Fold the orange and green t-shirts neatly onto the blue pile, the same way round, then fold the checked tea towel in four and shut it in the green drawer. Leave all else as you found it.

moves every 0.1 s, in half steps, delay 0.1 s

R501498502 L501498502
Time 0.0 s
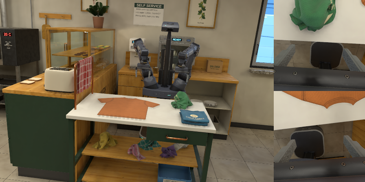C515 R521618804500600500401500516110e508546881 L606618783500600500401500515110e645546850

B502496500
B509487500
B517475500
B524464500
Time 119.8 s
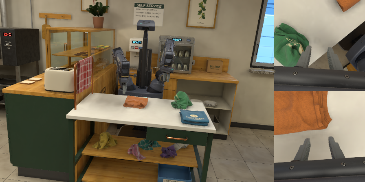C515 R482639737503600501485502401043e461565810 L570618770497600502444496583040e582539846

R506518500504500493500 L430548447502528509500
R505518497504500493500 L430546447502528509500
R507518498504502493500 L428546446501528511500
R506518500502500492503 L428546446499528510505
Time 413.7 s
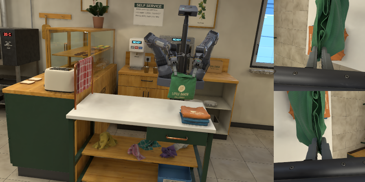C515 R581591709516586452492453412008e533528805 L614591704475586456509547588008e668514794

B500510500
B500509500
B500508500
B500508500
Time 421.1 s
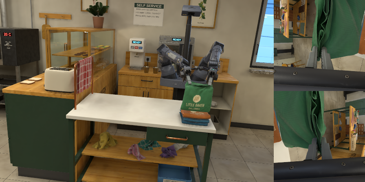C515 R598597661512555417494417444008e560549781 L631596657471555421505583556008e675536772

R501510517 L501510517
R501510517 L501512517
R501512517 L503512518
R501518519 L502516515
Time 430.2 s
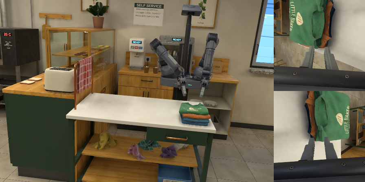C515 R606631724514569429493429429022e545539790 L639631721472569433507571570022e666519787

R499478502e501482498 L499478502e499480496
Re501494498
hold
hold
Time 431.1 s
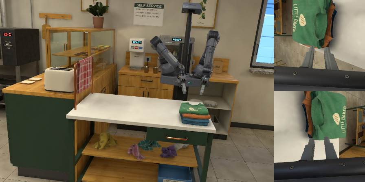C515 R604626724512571430493431428022e545532792 L638626722470570435507569572022e668512788

R452432507517510507505 L472452538519512512505
R451432503517510507500 L471452535519514512500
R449434504517510507500 L471452535519514512504
R450432506517510507500 L471450535519512512500
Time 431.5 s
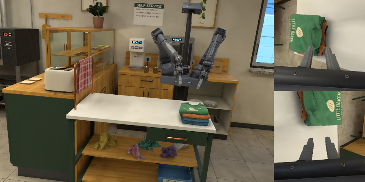C515 R593611725503579439490440421027e547516805 L632616730459576450509558581027e686507794

R450432508517508507503 L471450535519512512500
R450434508517508507500 L471450537519514512500
R450436506516510509500 L466450538519512514500
R449438502518508511500 L452450536520510516500
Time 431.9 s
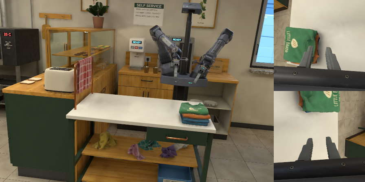C515 R582596727496586449487449415030e544511814 L626605738449579466512546588029e702509798

R450440500518506511500 L437450538523508521503
R448444500518504511500 L431450538523506521500
R449442498517504513503e498506493 L431450538523506521500
R449444498517506513500 L433450539521506523500
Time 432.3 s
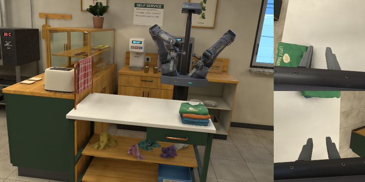C515 R569582726485592463487461409030e543511816 L612593747435574484512531594030e706512796

R449444498517506513500 L433450537521506523500
R451442498515504513500 L433450539521506521500
R451442498515504513500 L433448539521504521500
R449442498517506513500 L433448539522504523500
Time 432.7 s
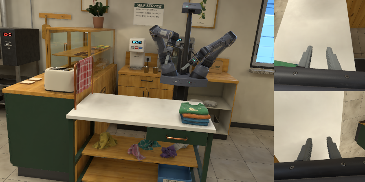C515 R560571726477594474487471405033e544511814 L599584754425566497512519597032e706515792

R449444498517506513500 L435450538521506523503
R447442497517506513500 L433450539521506523500
R451446498515504513500 L438452536521506521500
R473466500508502509500 L462472522513504512500
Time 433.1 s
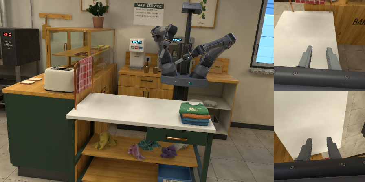C515 R548558725467594488485482403033e548514808 L584573762415552509514505599032e703519786

R491488502 L489490509
hold
R501500504500500500500
R501500502
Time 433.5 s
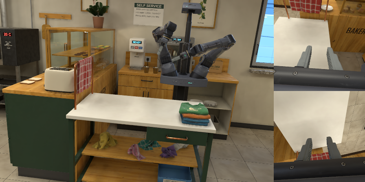C515 R544554725464593492485485402033e550515805 L579569765413547514516500599035e702521783

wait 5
L501500502
hold
hold
hold
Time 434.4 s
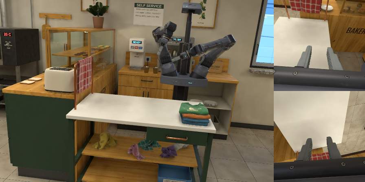C515 R544554725464593492485486402033e550515805 L579569765413547514516500599035e702521783

B500498500
B500493500
B500485500
B500477500
B500469501
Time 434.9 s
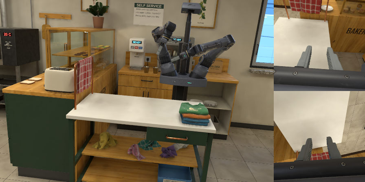C515 R542554725464593492485486402033e547515806 L577569765413547514516500599035e699522783

B500462501
B500454501
B500448500
B500443500
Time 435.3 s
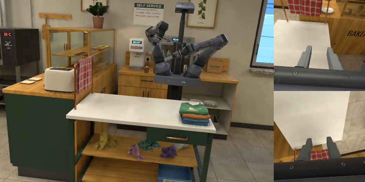C515 R524554728464593492485486402033e525515808 L558569767413547514515500599035e677521787

B500440501
B500437501
B500434501
B500429501
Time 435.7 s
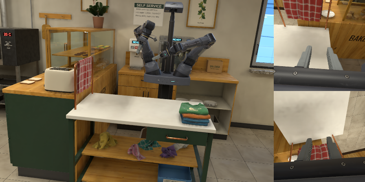C515 R497554731464593492485486402033e498515812 L532569771413547514515500599035e650522791

B500429501
B500429501
B500431501
B500433500
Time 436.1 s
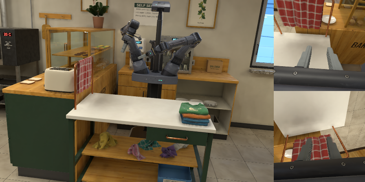C515 R466554735464593492486486402033e467515816 L500569775413547513515500599035e619521795

B500434500
B500438501
B500442501
B500448501
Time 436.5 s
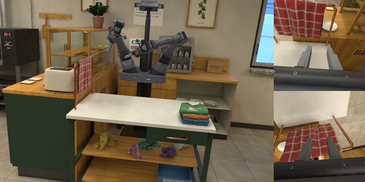C515 R441554738464593491486486402033e446515819 L476569778413547513515500599035e598521798

B500454501
B500460500
B500465500
B500474500
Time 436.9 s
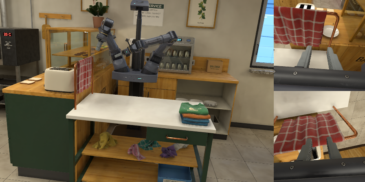C515 R421554741464593491486486402033e425515821 L455569781413547513514500599035e578522801

B500482500
B500489500
hold
hold
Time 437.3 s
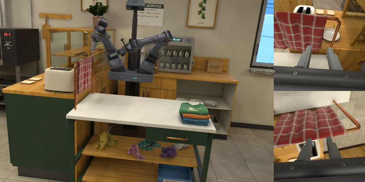C515 R412554742465593491486486402033e417515822 L446569782413547513514500599035e569522802

hold
hold
hold
L468498510
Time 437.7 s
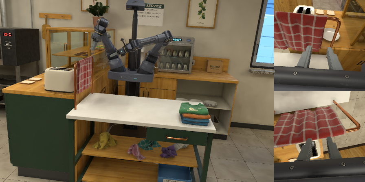C515 R412554742464593491486486402033e417515822 L447569782413547513514500599035e569521802

L437498517499500498500
L423500522499498498500
L423498522499498498500
L426498520
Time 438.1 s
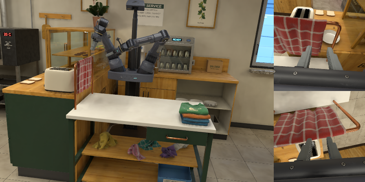C515 R412554742464593491486486402033e417515822 L436569785413548512514500599035e559520800

L426498520501498498500
L426498520
L427498521499498498500
L450506515
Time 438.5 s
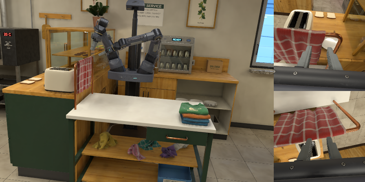C515 R412554742464593491486486402033e417515822 L419569789414549512513500599035e543519799

L469510508
L480512505
L480512505
L480510505
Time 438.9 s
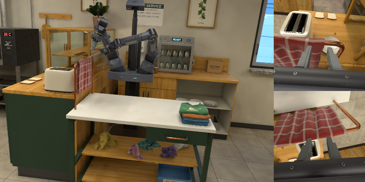C515 R412554742464593491486486402033e417515822 L410571791414550511513500599035e534519799

L482510505
L488506505
hold
hold
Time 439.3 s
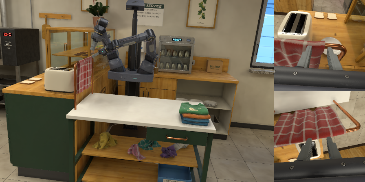C515 R412554742464593491486486402033e417515822 L406574792414550511513500599035e530521799

hold
hold
hold
L504498501
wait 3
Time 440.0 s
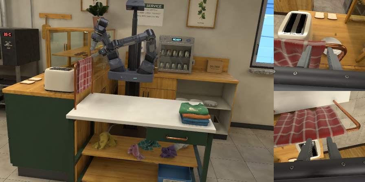C515 R412554742464593491486486402033e417515822 L406574792414550511513500599035e530521799

L497500503
L493504504
L491506504
L491504504
L490504505
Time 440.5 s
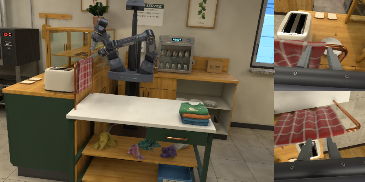C515 R412554742464593491486486402033e417515822 L404575792414550511513500599035e528521798

L490504505
L495502503
hold
hold
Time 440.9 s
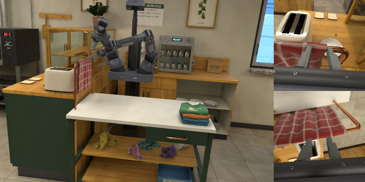C515 R412554742464593491486486402033e417515822 L402576792414550511513500599034e526522798

hold
hold
hold
hold
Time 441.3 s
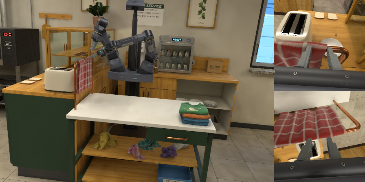C515 R412554742464593491486486402033e417515822 L402576792414550511513500599035e526522798

L502498501500500500497
L501498498500500500492
L501500496
L501500498500500500490
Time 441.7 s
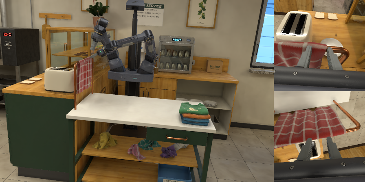C515 R412554742464593491486486402033e417515822 L402576792414550511513500599035e526523798

L501498498
L501498498499500502494
L501500498
L501500496500500500496
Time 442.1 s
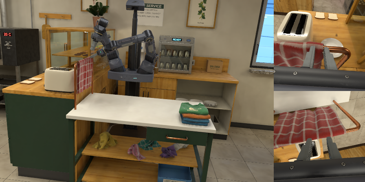C515 R412554742464593491486486402033e417515822 L402576791414550511513500599019e526523798

hold
L501498498500500500496
L501498498
L499500496500500500497
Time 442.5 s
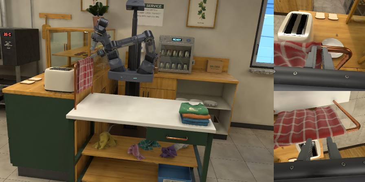C515 R412554742464593491486486402033e417515822 L402576790414550511513500599012e526523797

hold
L499500498500500500497
L499500498
hold
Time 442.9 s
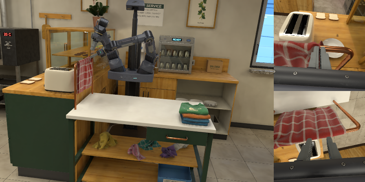C515 R412554742464593491486486402033e417515822 L402575789414550511513500599003e526524797

L501500498
L499500498
hold
hold
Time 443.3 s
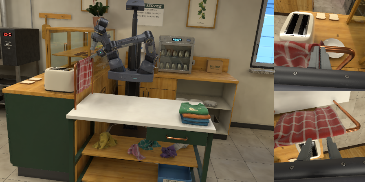C515 R412554742464593491486486402033e417515822 L402576788414550511513500599003e526524797

hold
hold
hold
hold
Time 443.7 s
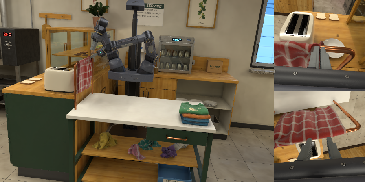C515 R412554742464593491486486402033e417515822 L402575788414550511513500599003e526524797

hold
hold
L505498506499500502500
L509496511499500504500
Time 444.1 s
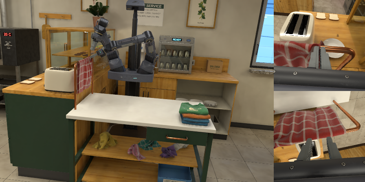C515 R412554742464593491486486402033e417515822 L402575788414550511513500599003e526524797

L511494513499500504500
R501500502 L513494514501500504500
R491506495502500501500 L510496517502500507500
R479514486504500499503 L508498523502500509500
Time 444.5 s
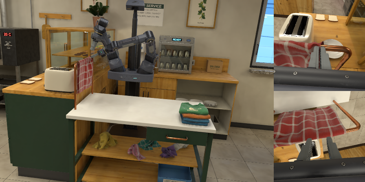C515 R412555742464593492486486402033e417515822 L404575790412547511513500599003e530525795

R474518480 L507500527502500509500
R474518482502500501500 L505500526502500509500
R473516484504498501500 L507500527499500510500
R474518482 L506498529499500510500
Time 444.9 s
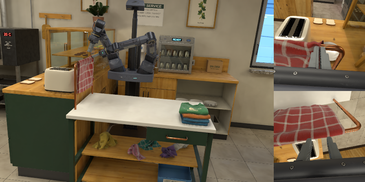C515 R406558738465593494486488402036e416519818 L405575795410542512513499599003e532527794

R476518483502500499500 L507498527502500509500
R474518482504500499500 L507498527502502509500
R473518484 L505500526501502511500
R477516485504500501500 L505500526502500509500
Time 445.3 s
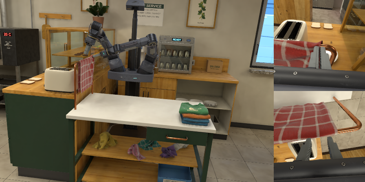C515 R399563733466594497487492401036e417526811 L406575801407534512513500599003e535532790

R486508492 L506498516501500504500
L504498507499500502500
hold
hold
